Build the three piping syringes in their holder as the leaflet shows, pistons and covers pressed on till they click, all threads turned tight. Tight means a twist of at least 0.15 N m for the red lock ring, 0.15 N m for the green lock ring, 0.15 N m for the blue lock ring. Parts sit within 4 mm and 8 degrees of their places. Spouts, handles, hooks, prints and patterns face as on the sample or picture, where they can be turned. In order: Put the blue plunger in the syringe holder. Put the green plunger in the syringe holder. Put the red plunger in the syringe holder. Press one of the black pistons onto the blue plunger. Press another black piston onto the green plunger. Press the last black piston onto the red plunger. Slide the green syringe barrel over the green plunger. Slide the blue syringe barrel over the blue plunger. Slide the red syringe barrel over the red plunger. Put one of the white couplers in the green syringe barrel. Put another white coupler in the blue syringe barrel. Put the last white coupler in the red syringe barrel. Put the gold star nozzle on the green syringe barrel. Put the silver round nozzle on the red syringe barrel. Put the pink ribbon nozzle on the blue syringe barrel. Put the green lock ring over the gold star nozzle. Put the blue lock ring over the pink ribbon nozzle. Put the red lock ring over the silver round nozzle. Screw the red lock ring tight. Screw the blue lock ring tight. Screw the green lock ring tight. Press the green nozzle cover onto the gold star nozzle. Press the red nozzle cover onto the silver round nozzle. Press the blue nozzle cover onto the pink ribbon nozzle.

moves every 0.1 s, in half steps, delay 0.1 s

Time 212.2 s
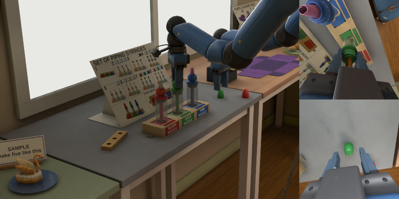C519 R576664750500600500565500576053e630593693 L523638680500600501525501403035e569592615

hold
L500498498500510500500
L500498498500522500500
L500498500500528502500
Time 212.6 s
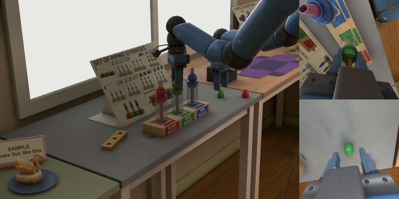C519 R576664750500600500565500576053e630593693 L523638680500600501519501402035e569592615

L500500500500530502500
L502500500500522500500
hold
hold
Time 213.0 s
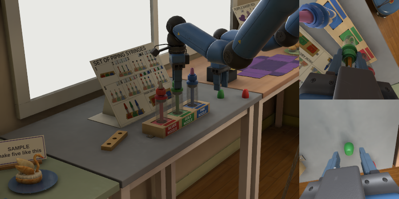C519 R576664750500600500565500576053e630593693 L523638680500600501507501400035e569592615

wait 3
L502500500
hold
hold
L502500500500504500518
hold
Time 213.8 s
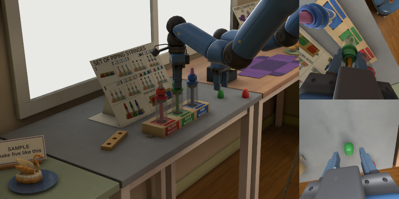C519 R576664750500600500565500576053e630593693 L523638680500600501507501400035e569592615

hold
hold
hold
hold
hold
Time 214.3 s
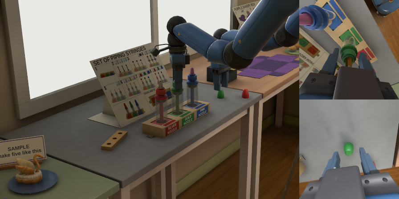C519 R576664750500600500565500576053e630593693 L523638680500600501505501400053e569592615

hold
hold
hold
L500498500
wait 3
R500514498500502500500
R500528498
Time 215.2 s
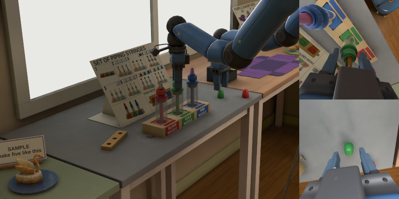C519 R576664750500600500565500576053e630593693 L523638680500600501505501400053e569592615

R498530500
R498526500500502500460
R500516500500502500460
R500504500500500500460
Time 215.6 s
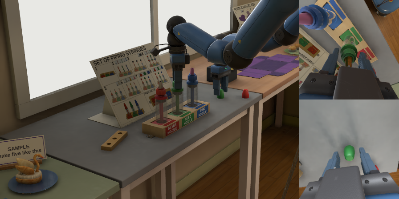C519 R575671750500600500566500575053e629592694 L523638680500600501505501400053e569592615

R500500498500500500460
R502500498500500500470
hold
R500496500 L500496500
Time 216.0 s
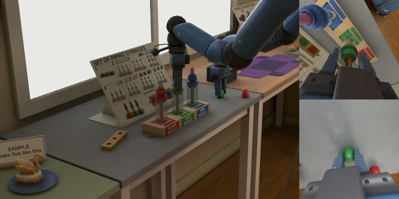C519 R576671750500600500566500575028e629592695 L523638680500600501505501400053e569592615

R500480500 L500482500
R500456500 L500464500502500500500
R500422500 L500444500509500506500
R498394498 L503434497514498509500
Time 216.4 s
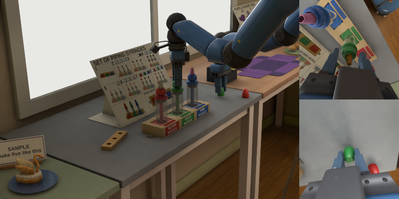C519 R576665750500600500566500575028e630594693 L523632680499600502505502400053e569592615

R497380493500496500500 L519452488517496508500
R493378486502494500500 L538478476516492501500
R481384475505490505500 L564502461519482490500
R467392462510488512500 L585516451521470480500
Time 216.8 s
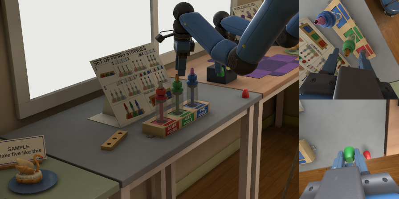C519 R574639748499600502564499577028e630594691 L529624676495599515510515402053e575600606

R453406443515488518500 L596528445517464469500
R441422425516486520500 L599536442513464462500
R433446414511486517500 L594550443503464458500
R426466406504486509500 L586566451495466456500
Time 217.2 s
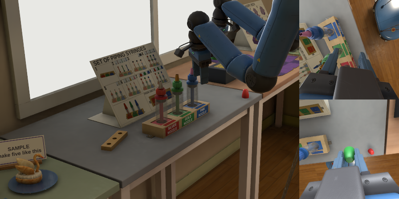C519 R565621737487599511557499582028e629597685 L547629666509596527536522409053e584607592

R423484403499486504500 L565580465491468459500
R421494403496486501500 L542584478491474465500
R421500401495486497500 L523568489495484478500
R424500399495488495500 L510546494498494491500
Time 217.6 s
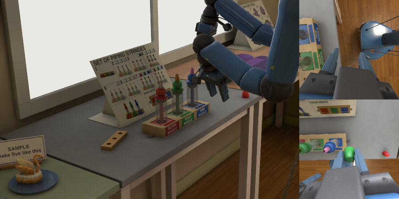C519 R549616716482598510548500588028e622596677 L562645658531591527560503420053e592610581

R428500400493488492500 L502522498
R429502403493486486500
R434506410492490480500 L500498500500500500500
R442508420493494478500
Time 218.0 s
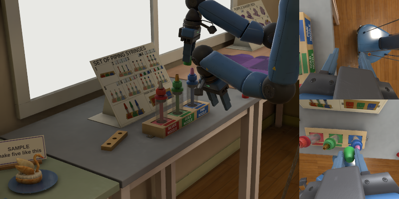C519 R530617691491600503538501593028e606585669 L563652657534590527563500422053e593610580

R461514446495496487500
R478516471497498495500 L500500500
R494510489
hold
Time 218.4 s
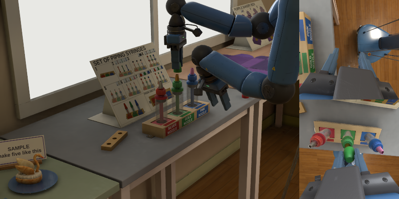C519 R522620680500600500536500593028e599579666 L562652657534590527563500422053e593610580

hold
hold
R498508500
R496518499
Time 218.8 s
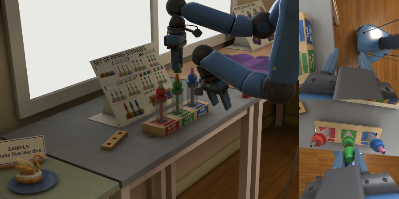C519 R523620680500600500536500593028e599579667 L563652657534590527563500422053e593610580

R498524500
R500526500
R502524500
R502522498
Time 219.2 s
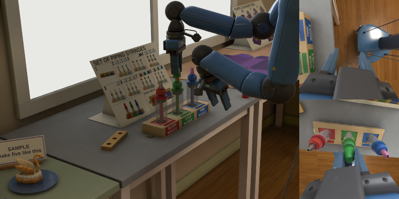C519 R522625680500600500536500593028e600579666 L563652657534590527563500422053e593610580

R502520498
R500518500
R500516500
R500520500
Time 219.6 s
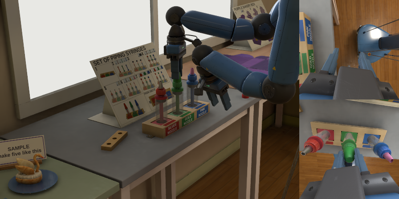C519 R522629680500600500536500593028e600580666 L563652657534590527563500422053e593610580

R500526500
R500528500
hold
hold
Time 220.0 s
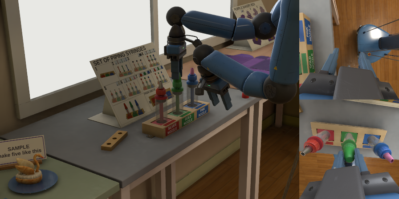C519 R522630680499600500536500593028e600580666 L564651657534590527563500422053e593610580

R500516500
R500504500500500498520
R500502500
hold
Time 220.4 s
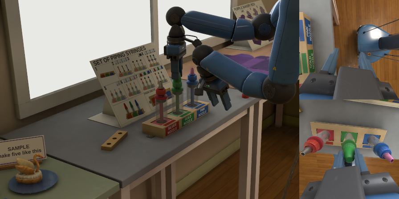C519 R522629680500600500536500593028e600580666 L563652657534590527563500422053e593610580

hold
hold
hold
R500494500 L502500500
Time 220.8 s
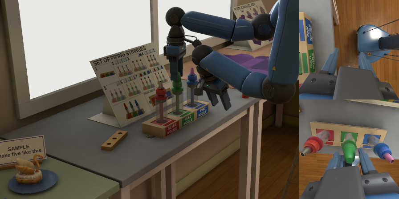C519 R522630680500600500536500593048e600580666 L563652657534590527563500422053e593610580

R500480500 L513502507
R499464504500500500506 L529504519
R502458519 L554508534
R504460540 L576512545
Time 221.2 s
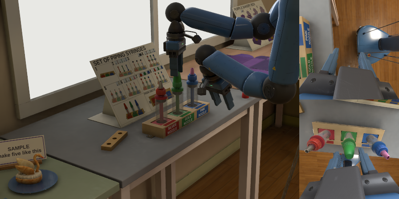C519 R522624681500600500536500593048e600580666 L567652660534590527563500422053e593610580

R506470573 L588512554
R508480602 L592512557
R507490618 L590512557
R506496622 L583512553
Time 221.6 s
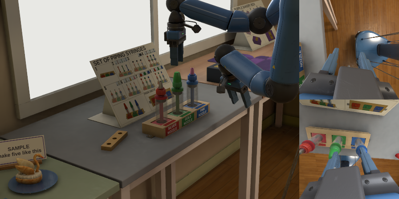C519 R524619699500600500536500593054e599576674 L587655672534590527563500422053e596610582

R507506616 L561508540
R506514602500500500500 L538504525502500498500
R505522569 L518502510
R502524535
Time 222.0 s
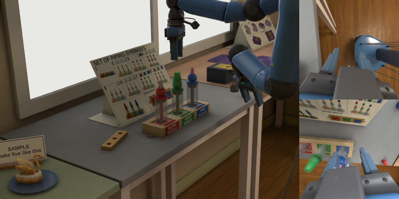C519 R525622724500600499536500593054e597565689 L599657680534590527563500422053e597610586

R499516512
hold
hold
hold
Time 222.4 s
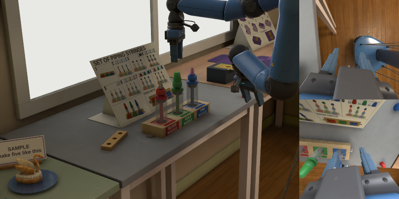C519 R525624726500600500536500593054e596563690 L598657679534590528563500422053e597610586

hold
B503497500
L500498500 B507492500
B513486500
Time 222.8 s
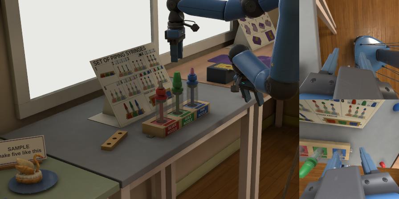C519 R525623727500600500536500593054e596564691 L598657680534590528563500422053e597610586

B518481501
B522476501
B526472501
R501502504 B529469500
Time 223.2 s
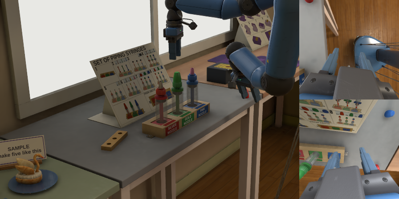C519 R524624739500600500536500593054e595564701 L597657692534590528563500422053e596610597

B530467501
L500500500 B531465501
B532465501
B531466501
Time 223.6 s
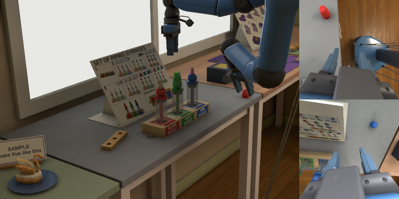C519 R522624762500600500535500594054e593564726 L595657716534590528563500422053e594610622

B530468501
B528470501
B525473501
B521477500
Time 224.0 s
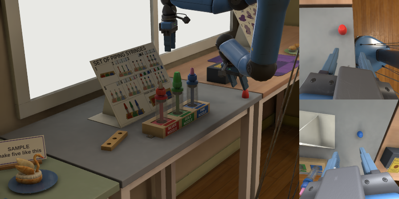C519 R520624780500600500535500594054e591564745 L593657734534590528563500423053e593610640

B516482500
B511488500
B506493500
hold
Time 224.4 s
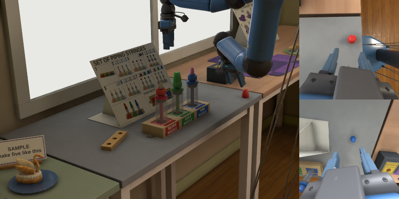C519 R519624788500600500535500594054e591564752 L593657742534590528563500423053e592610647

hold
hold
hold
hold
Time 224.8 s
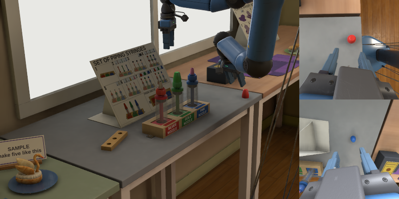C519 R519624787500600500535500594054e591564752 L593657741534590528563500423053e592610648

hold
L512502511
L527504518
L541510527
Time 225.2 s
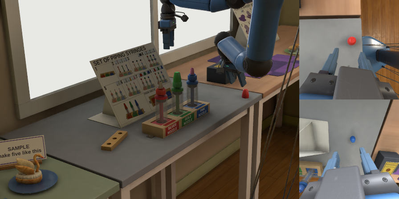C519 R519624788500600500535500594054e591564753 L596658744534590528563500422053e593609650

L550518534
L539522527500502500500
L519524514
L507514506500500500500
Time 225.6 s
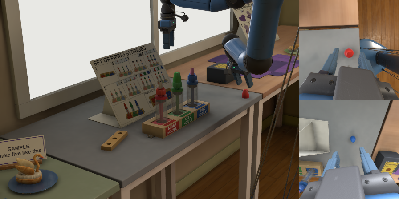C519 R519624788500600500535500594054e591564753 L604662750534590527563500422053e594608654

L502504500
hold
hold
hold
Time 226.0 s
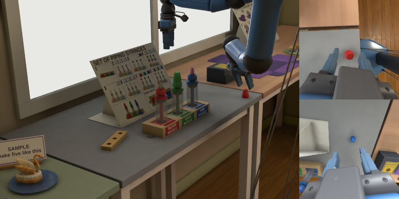C519 R519624788500600500535500594054e591564753 L604663750534590527563500422053e594608655

hold
L501516496
L501532494
L501536494
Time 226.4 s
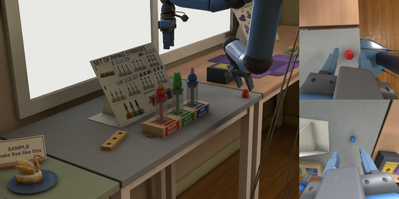C519 R519624788500600500535500594054e591564753 L604667749534590527563500422053e594609654

L501530496500500500460
L500518498500500500460
L500506500500500500460
hold
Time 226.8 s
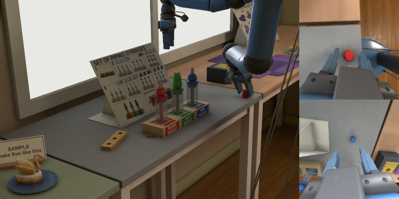C519 R519624788500600500535500594054e591564753 L604671749534590527563500422045e594609654

L500498500500500500463
hold
L500496500
L500480500
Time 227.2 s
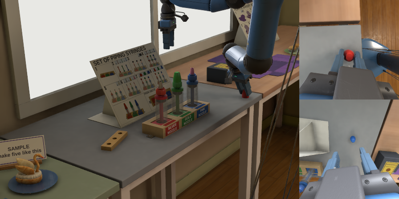C519 R519624788500600500535500594054e591564753 L604671749534590527563500422028e594609654

L500456498500498500500
L493424492496490501500
R502500498 L485396486491480502500
R512510501502500502500 L469388473489468504500
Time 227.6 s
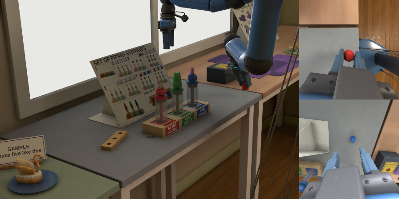C519 R519624788500600500535500594054e591564753 L603658748532591527567499426028e594609653

R522524503503500507500 L456394460487456505500
R532548505507500516500 L440406446485450505500
R536572506510500527500 L428420435487450505500
R527594506511500533500 L418438427490448506500
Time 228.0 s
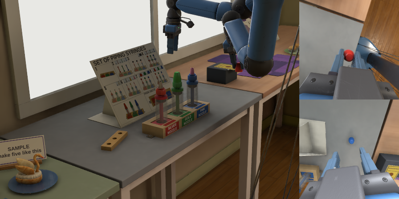C519 R526634789488599505535500594054e603581749 L590634736518594528590496456028e593610648

R513602505513502536500 L411454421494448507500
R503604503515502536500 L406466416499448506500
R498598502513500534500 L402474413503446507500
R498572502507500522500 L400478413502446509500
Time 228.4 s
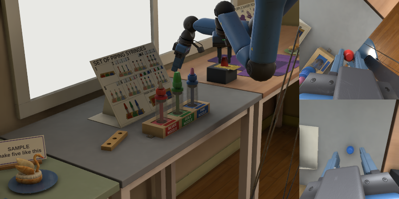C519 R527654790466593513536500593054e615593744 L572626721505595530599499489028e594611640

R498546502504500509500 L402478413502446509500
R498522502 L402478413502446509500
L402478413502446509500
L402478413505446507500
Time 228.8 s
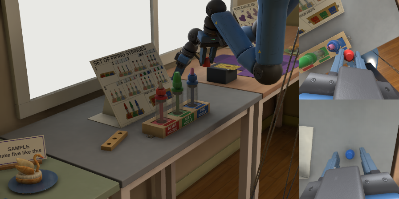C519 R527663790459590516536500593054e619596742 L551620702487594531595504529028e597611631

L402478413505446505500
L402478413505448505500
L401478411507448506500
L403484411507450504500
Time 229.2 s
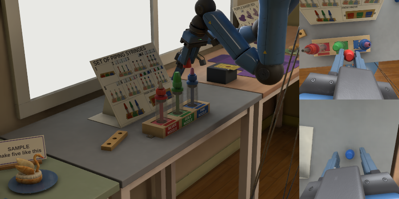C519 R527663790459590516536500593054e619596742 L527615680470592527573504568028e597611631

L404490413508456502500
L411502419506466499500
L423516430504478501500
L449528454502488502500
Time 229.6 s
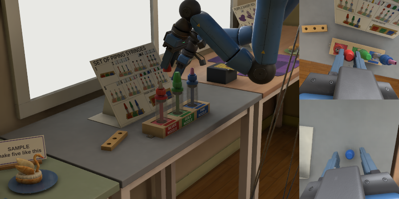C519 R527663790459590516536500593054e619596742 L508615663464590523554500584028e591611633

L476532478
L493520492
hold
hold
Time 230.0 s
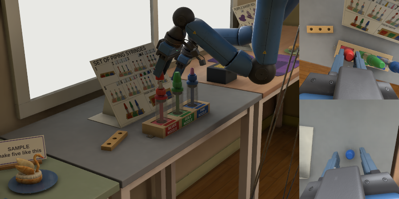C519 R527663790459590516536500593054e619596742 L505620660462590522552501585028e592611633

hold
R500500500
hold
L500500498
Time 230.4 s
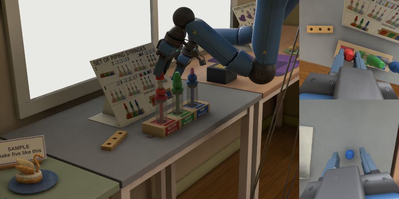C519 R527663790459590516536500593054e619596742 L505620660462590522552501585028e592611633

L500500498
hold
L500500500
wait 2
R500516498500502502500 L502502498502500498500
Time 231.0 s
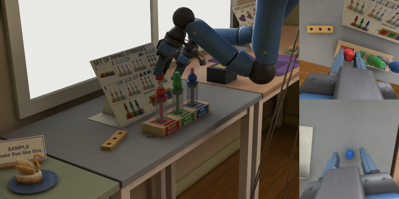C519 R527663790459590516536500593054e619596742 L505620660462590522552501585028e592611633

R501532496 L505504497
R501534496 L505508497
R500530498 L502512498
R502518500 L500520500
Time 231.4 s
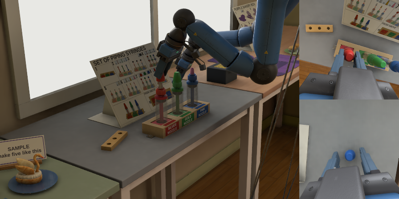C519 R527669790459590516537500593054e618596742 L506621659463590523552499585028e593611633

L500526500
R500500500 L502526500
R500500498 L502522498
L500520500
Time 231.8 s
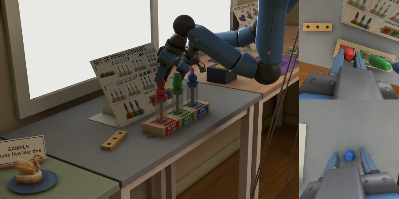C519 R527671790459590516537500593054e618595743 L506627659463590523552499585028e596611632

L500518500
L500514500
L500520500
L500524500
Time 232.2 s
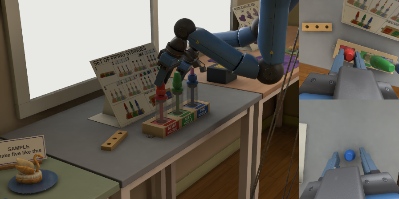C519 R527671790459590516536500593054e618595743 L506629659462589524552500585028e598611632

L500528500
L500530500
hold
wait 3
R492502500
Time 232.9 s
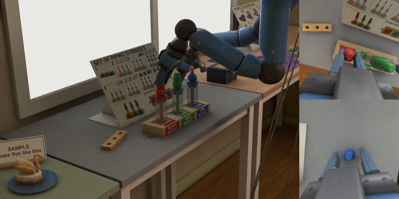C519 R528670790459590516536500593054e618595743 L506629659461589524552500586028e599611631

R492504500
hold
hold
L500516500
